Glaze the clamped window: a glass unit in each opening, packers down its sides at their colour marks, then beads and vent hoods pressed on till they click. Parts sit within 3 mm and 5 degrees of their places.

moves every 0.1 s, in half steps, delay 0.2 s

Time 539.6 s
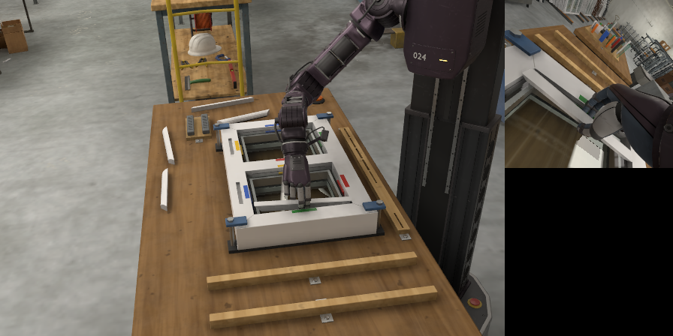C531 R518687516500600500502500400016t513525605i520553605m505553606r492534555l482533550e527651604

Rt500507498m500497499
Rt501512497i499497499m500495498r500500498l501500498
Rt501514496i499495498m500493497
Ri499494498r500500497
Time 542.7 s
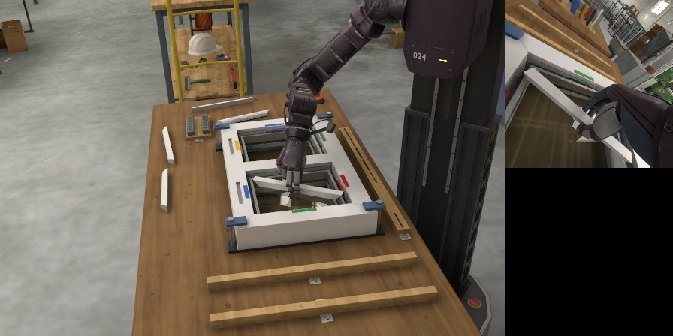C531 R516687534500600500464500407028t512519605i520560605m505559605r492535549l482534544e530653622

Rr500499503l500500502
R501498499r499500502l501499503
R501488499
R503478500t500501500l500500501
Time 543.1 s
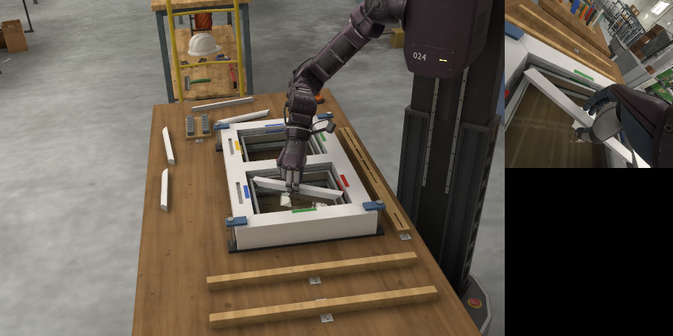C531 R516687534500600500464500407030t512517605i520560605m505561605r492533554l482534548e530653621

R503472500r500500501
R501476501
R501484499l500499500
hold
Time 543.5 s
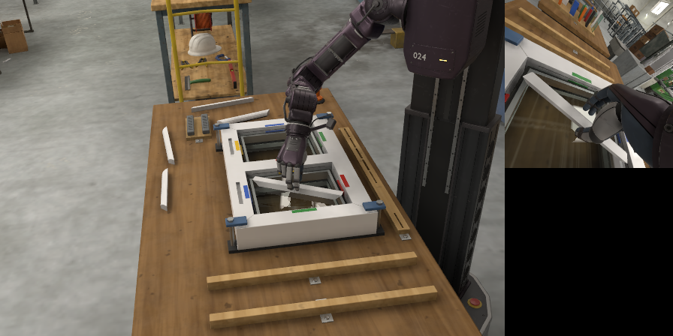C531 R516682533500600500464500407030t512518605i520560605m505561605r491533555l482533550e528652621

hold
Rl501500500
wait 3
R500498500
hold
hold
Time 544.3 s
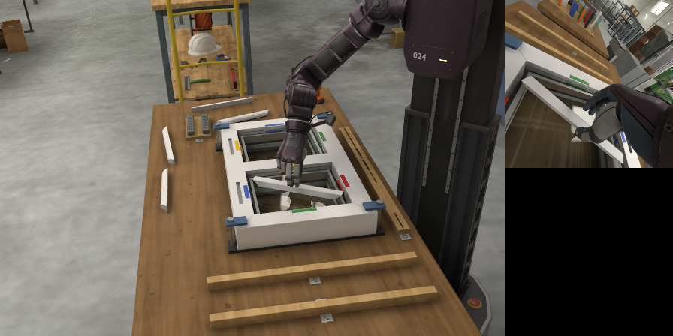C531 R516681533500600500464500407029t512518605i520560605m505561605r492533556l482533550e528652621

hold
R508500512e487484518
R511502523e481474531
R510508522e486480528
R505514510
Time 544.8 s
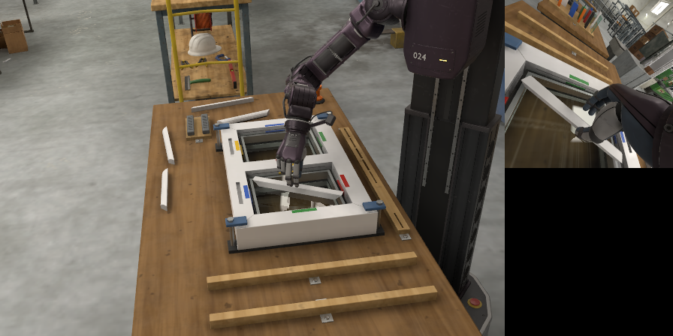C531 R517681535500600500464500407029t512518605i520560605m505561605r492533556l482533550e526649624

R503516500
R501514499
hold
hold
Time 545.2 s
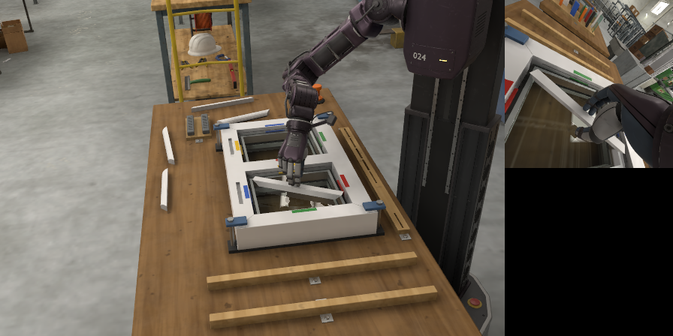C531 R517684537500600499464500407029t512518605i520560605m505560605r492533556l482533550e526649625

R501506499
R500504494
R499504492i500501500
R498504490m500502501
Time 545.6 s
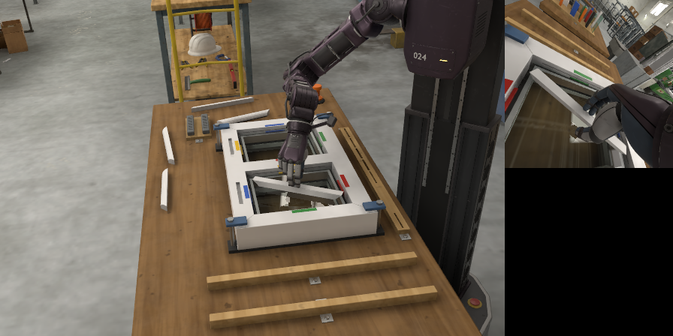C531 R517684537500600499464499407029t512518605i520560605m505559604r492533556l482533550e526649625

R498504490m501504502
R498506490
R499506492m500504502
R499506492
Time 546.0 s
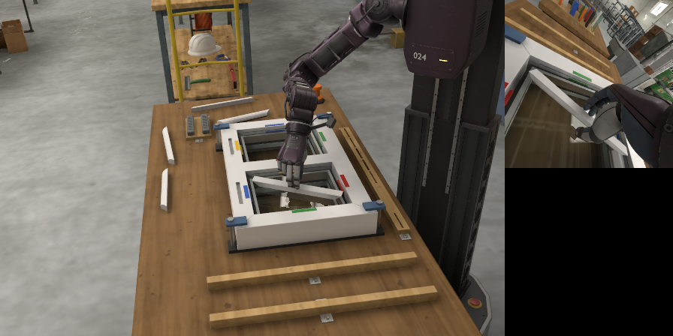C531 R516684535500600499464499407030t512518605i520561605m505560605r492533556l482533550e526650623

R499502492m500499500
R499500492i500499500m500498499
R499492492
R498482493
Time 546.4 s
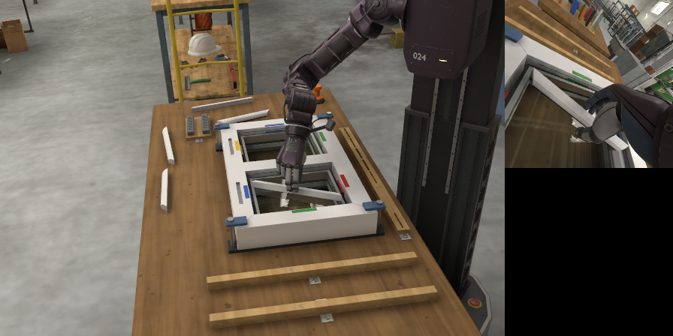C531 R516685533500600500464500407031t512518605i520561605m506562606r492533556l482533550e526650622

R500470494
R500466494
R503476497
R501488499
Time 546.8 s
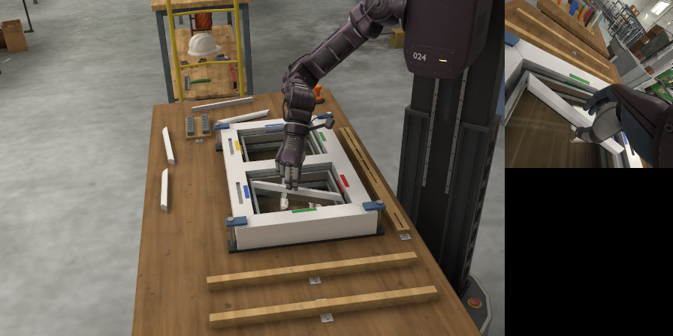C531 R515680532500600500464500407030t512518605i520560605m505561605r492533556l482533550e525649620

hold
hold
hold
R503504500493500505500
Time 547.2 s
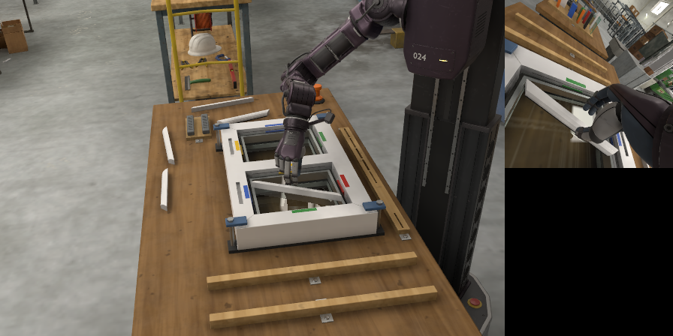C531 R515679532500600500464500407030t512518605i520560605m505561605r492533556l482533550e524648620

R503508500486498506500
R503510503479498508500
R503514503476498508500
R503524503481498507500
R503532500488498505500
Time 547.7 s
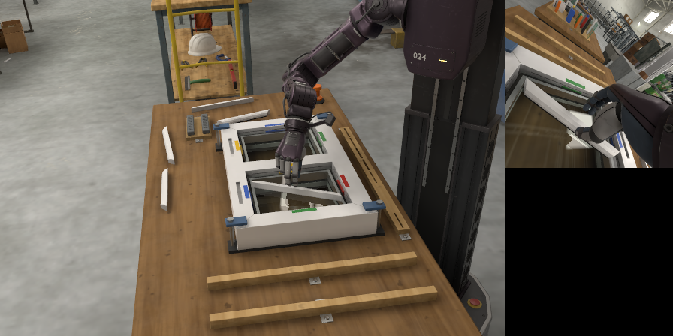C531 R515681532496599490465489407030t512518605i520560605m505561605r492533556l482533550e527650625

R501532499
R501526499
R501516499
hold
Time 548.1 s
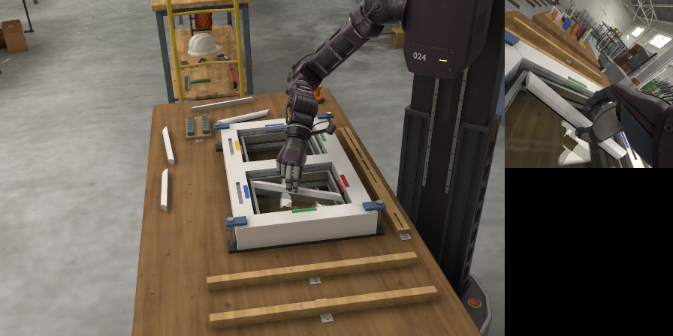C531 R515687532493598482467481408029t512518605i520560605m505561605r492533556l482533550e530653628

Rt500499500
R501506499t500505500i500496500m500495500
hold
Ri500496500m500495500
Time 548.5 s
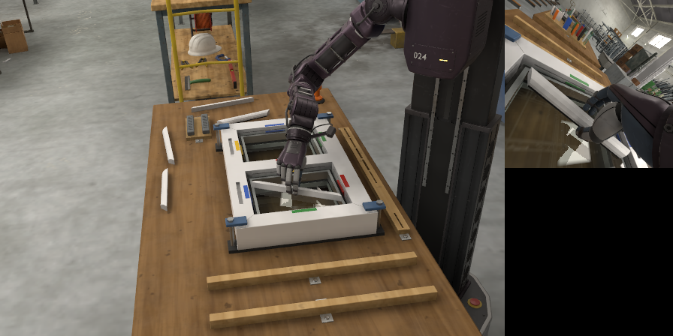C531 R515687532493598482467481408029t512519604i520560605m505561605r492533556l482533550e530653628

Rt500504500i500496500m500495500
Rt500504500i500496500m500495500
Rt500504500i500496500m500495500
Rt500499500i500495500m500500499
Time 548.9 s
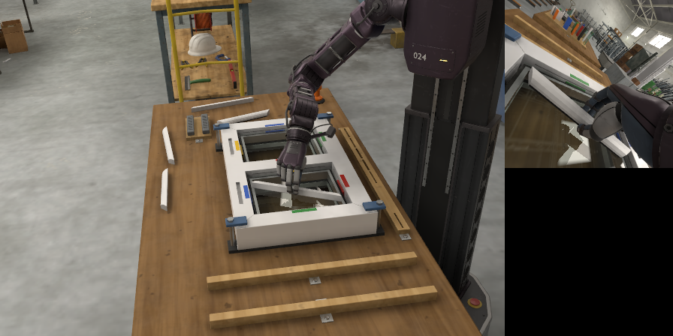C531 R515687532493598482467481408016t512525605i520554605m505553606r492533556l482533550e530653628

Rt501504499i500499500m500497499
Rt501508498i499498499m500495498r500501498l500500499
Rt501513496i499496498m499493497r500500497l500500498
Ri499495498
Rr500500498l501500498
Rr500500498l501501498
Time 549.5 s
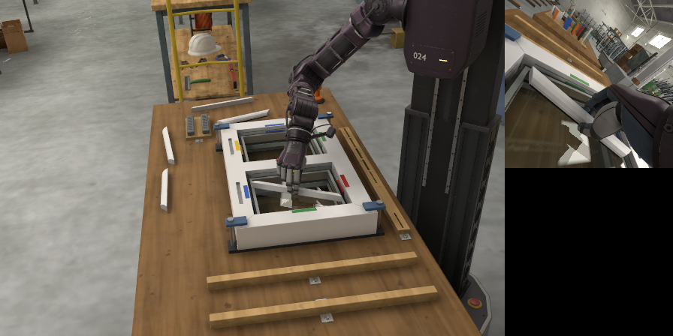C531 R515687532493598482467481408014t512527604i520553605m505553605r492534553l482533548e530653628

Rr500500498
Rr500500498l500500498
hold
R501490499r500500498l500500498
R500466497
R496440486500490500500
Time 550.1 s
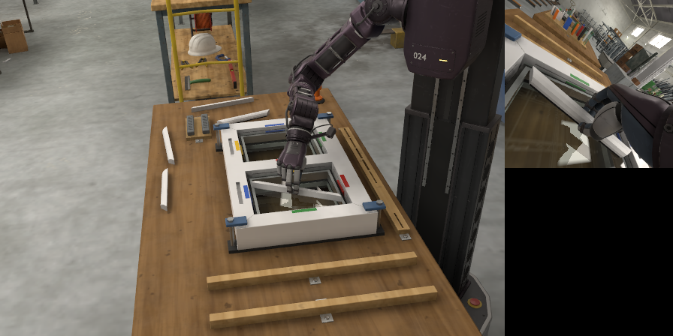C531 R515686532493598482467481408014t512526604i520553605m505552605r492533550l482533544e530653628

R491428471500472500500i499495499m500494498r500501498l500501499
R485440454500454500500
R480472445500442500500
R481502446500446500500
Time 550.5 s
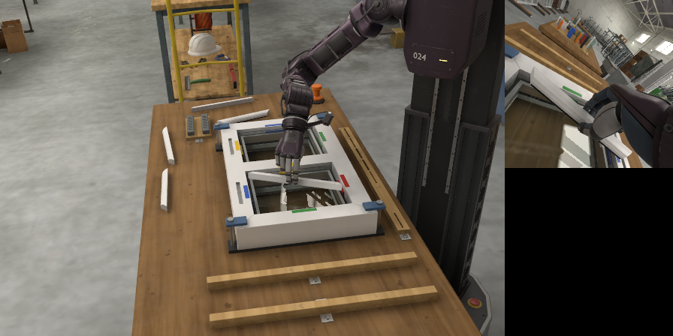C531 R513675527496598482482481403014t512526604i519553605m505552605r492534548l482534543e523646623

R486526458499460499500
R494530476499476499500
Rr500501499l500501499
hold
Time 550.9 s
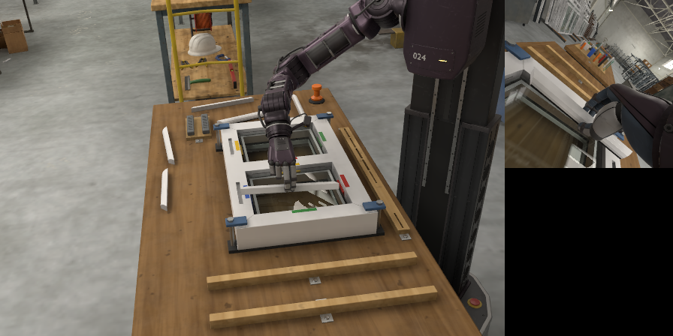C531 R510679518503598481512481403014t512526604i519553605m505552605r492534548l482534543e519642614

hold
R503500500
R504502496500500503500
R517510478501498508500
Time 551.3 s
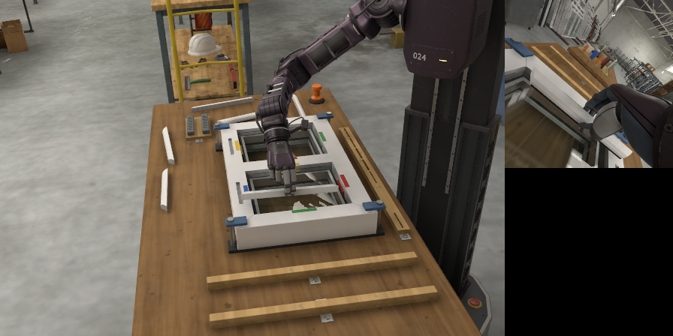C531 R510679518503598481512481403014t512526604i519553605m505552605r492535547l482535542e519642613

R530520463502498513500
R536522465502498510500
R536520481
R528510495
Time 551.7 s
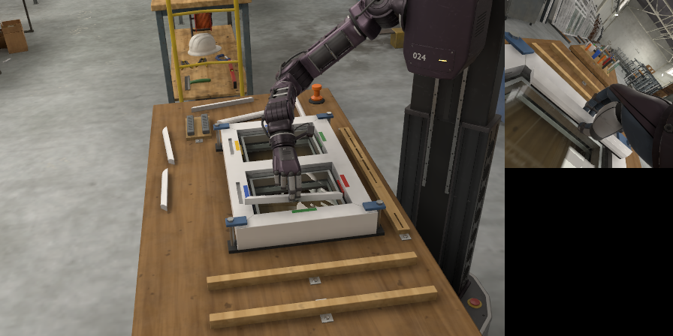C531 R514682513497598482514483403014t512526604i519553605m505552605r492535547l482535542e521645608

R526504501
R516502500500500497500
R508504499501500493500
R504506498502500489500
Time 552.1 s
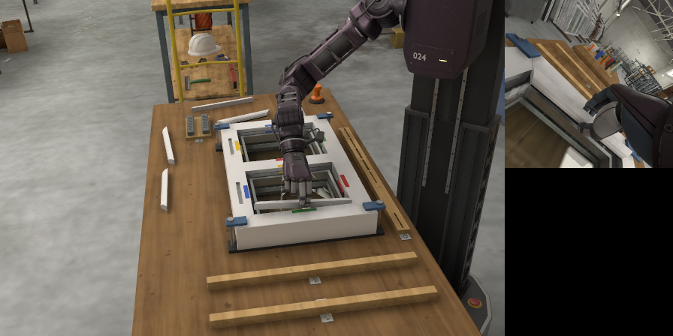C531 R518684512497598482514482403014t512526604i519553605m505552605r492535547l482535542e523647608

R504504498501500490500
R505502497501498493500
R504502496501496496500
R505502494
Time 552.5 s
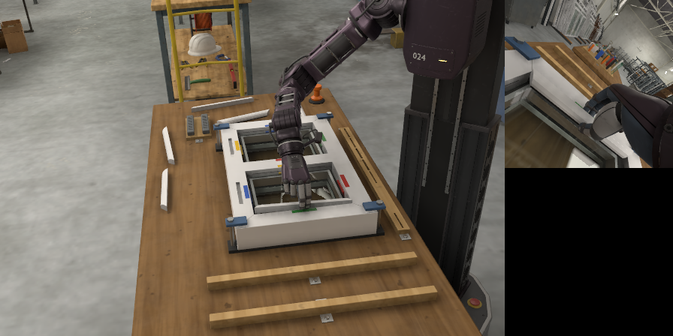C531 R518685512503598483513482402013t512526604i519553605m505552605r492535547l482535542e523647607

R505502494
R505500494
hold
Rt501513496m500496499r499501500
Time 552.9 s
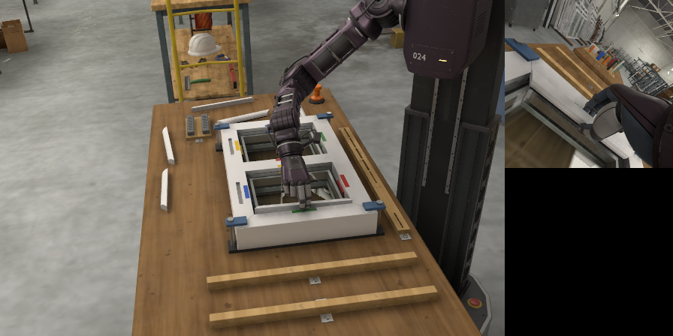C531 R518685511504598483514483403014t512525604i519552605m505551605r492535547l482535542e523646606

hold
hold
R503500500
hold
hold
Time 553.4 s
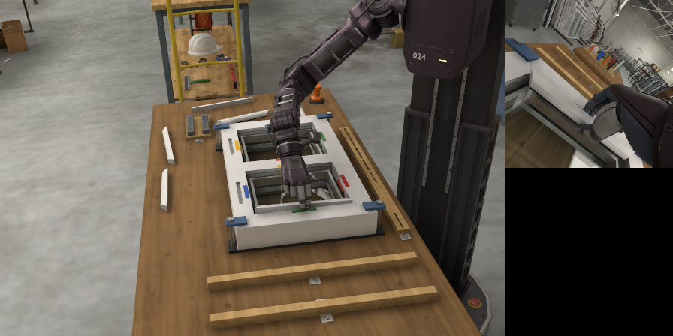C531 R518685511504598483514483403014t511525604i519552605m505551605r491536547l482535542e523646606

hold
Rt501508498i500498499m500498499
Rt500501500i500499500m500499500
Rt500498500i500502500m500502500
Rt500496500i500504500m500504500
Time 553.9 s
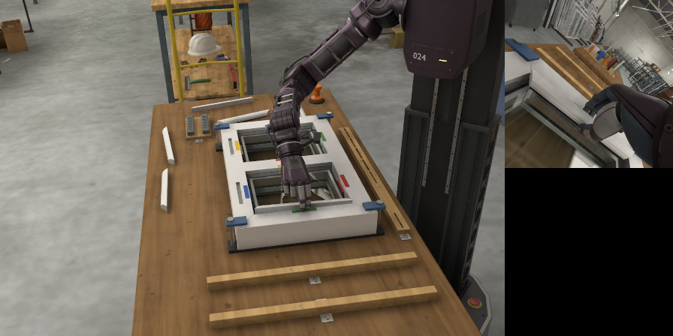C531 R518685511504598483514483403015t512524604i519552605m505551605r491536547l482535542e523646606

Rt500494500i500508500m500509500r500499501l500499501
Rt501495500m500509500l501498502
Rt501497500m500505500r500499505l500499503
Rr500499504l501498504
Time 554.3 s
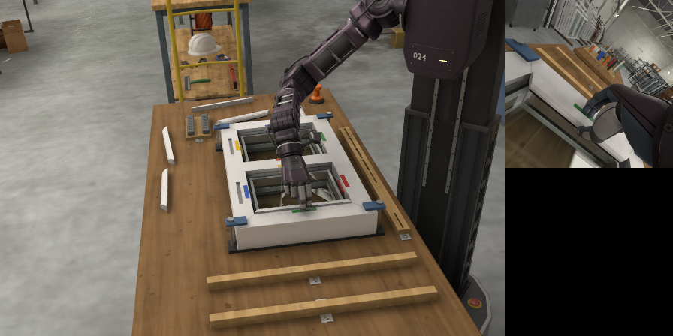C531 R519685511504598483515483403028t512519605i519559605m505559605r491535548l482534543e523646606

R501496499504500501500i501501500l500499505
R504490496513500503500r500499503
R505484497520500504500
R504480498523500507500l501500501
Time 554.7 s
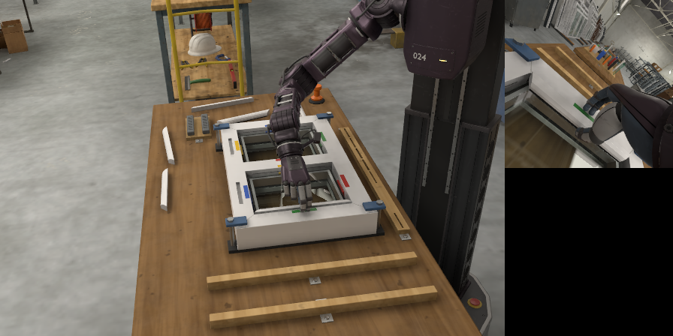C531 R519685511504599487515486402030t512518604i520561605m505561605r491534552l482533548e522646604

R500484506520500507500r500500502l501500501
R498496520
R496508529504500501500
R497516521
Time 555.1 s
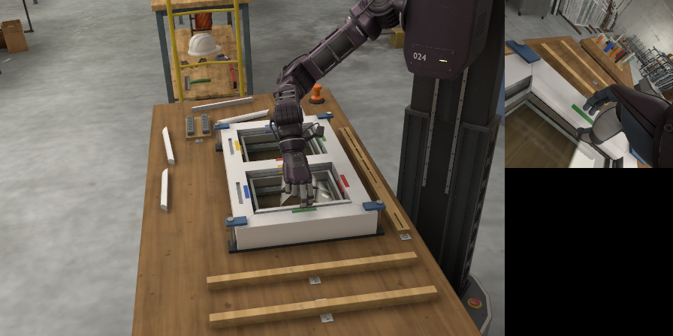C531 R518683513500600500515500401031t512517604i520561605m505561605r491533555l482533550e520643601

R500520506
R503526500
R503530500m500500501
hold
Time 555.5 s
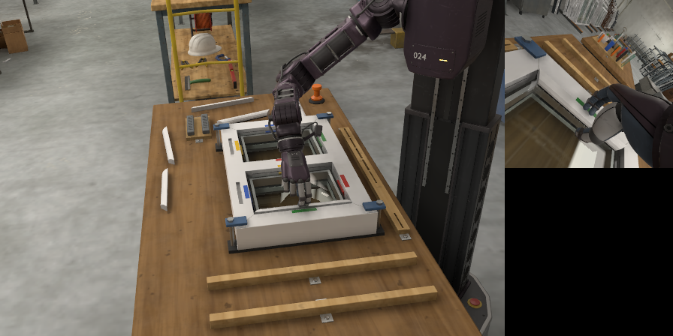C531 R518684515500600498515498401030t512517604i520560605m505560604r491533555l482533550e521643604

R500528503
Ri500501502m501502502
Rm501503502
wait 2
R500514503i499502501m501504501
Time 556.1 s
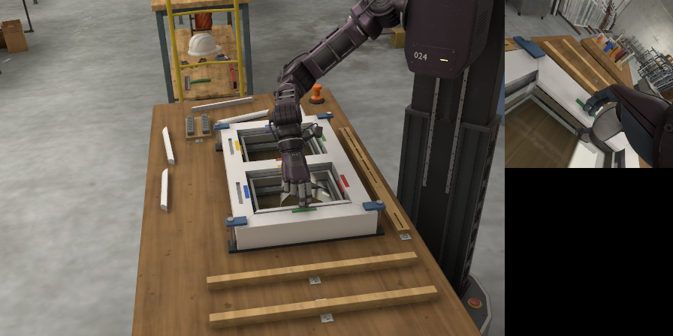C531 R518684515500600497515497401029t512517604i520560605m505559605r491533555l482533550e521643604

R502496504
R500478503494500500500
R500460503480500498500m500502501
R502454504474500496500i500499500m499499500
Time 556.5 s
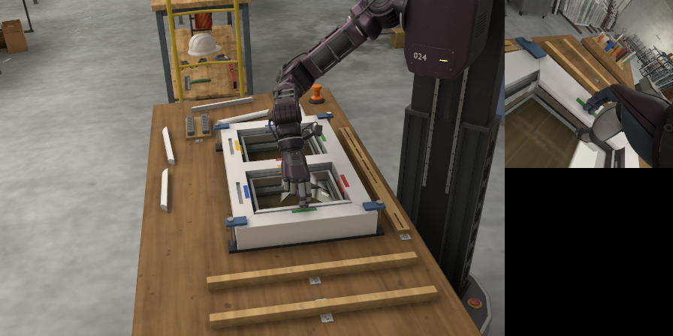C531 R518682515500600497515497401032t512517604i519562606m506563606r491533555l482533550e520643605

R504460504477500496500i501499499m499498499
R504478501486500498500
hold
hold
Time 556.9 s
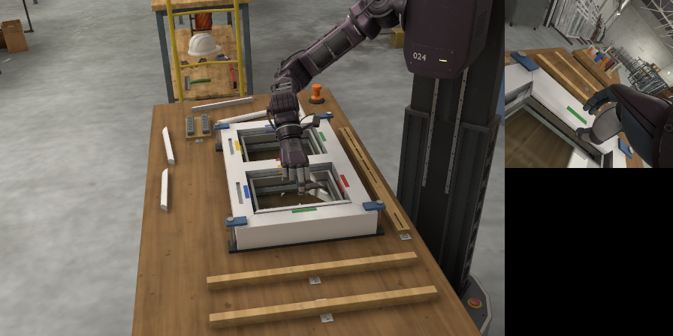C531 R518675515503598482515482403031t512517604i520560605m505561605r491533555l482533550e520643611

hold
hold
B500504495
B500515482
R503498500 B499531463
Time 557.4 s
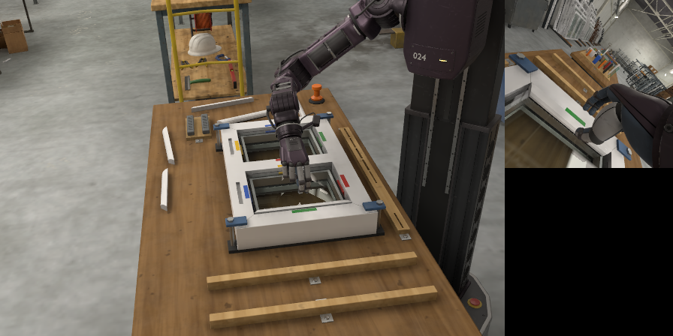C531 R518675515503598481514481403031t512517604i520561605m505561605r491533555l482533550e520643611

B500545447
B500553439
B501555437
B500548444
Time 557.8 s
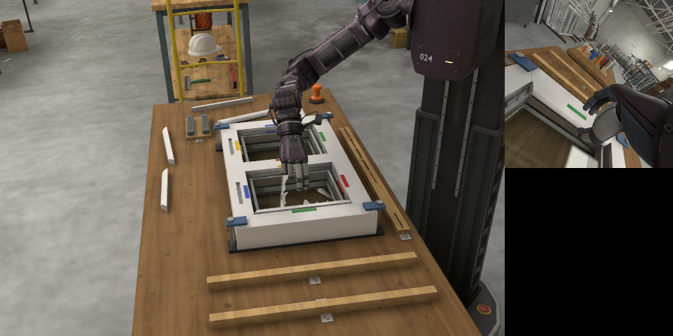C531 R519675520501598481504481402031t512517604i520561605m505561605r491533555l482533550e535643614

B500536457
B500519477
hold
hold
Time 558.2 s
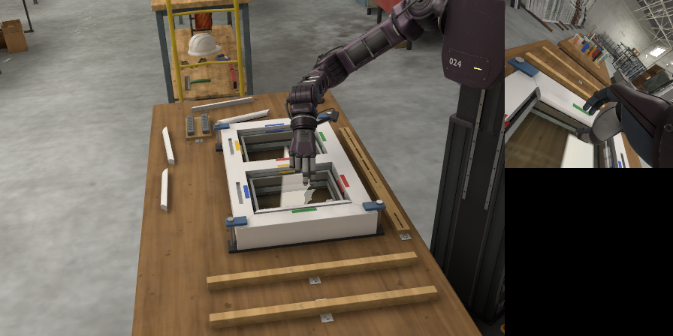C531 R523675524497598482489482402031t512517604i520561605m505561605r491533555l482533550e549643616

hold
hold
hold
hold
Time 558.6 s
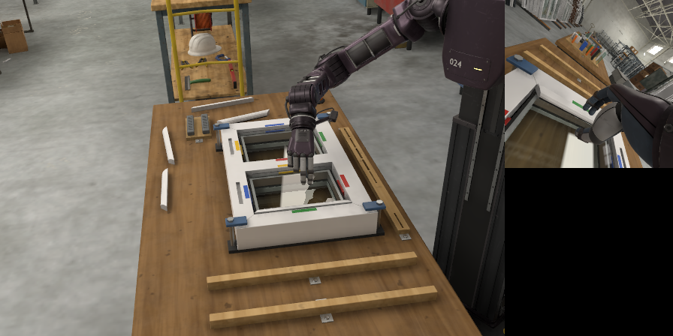C531 R522675525498598481489481402031t512517604i520561605m505561605r491533555l482533550e549643616

hold
hold
R493500532500518500500t500501500
R483498568500536500500t501506499i499498500m500497499r500500499l500500499
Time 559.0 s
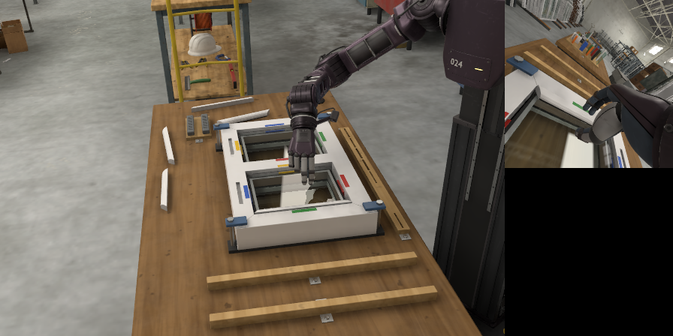C531 R522675524498598482489481402031t512517604i520561605m505561605r491533555l482533550e549643616

R474498605500554500500t501500500i500501500m501500500r500501500l500501500
R469498625500564500500t500504500i500498500m500498500l500501500
R466500635500570500500t500498500i500499500m500500501r500500501l500500501
R464500637500572500500t500499500i500499500
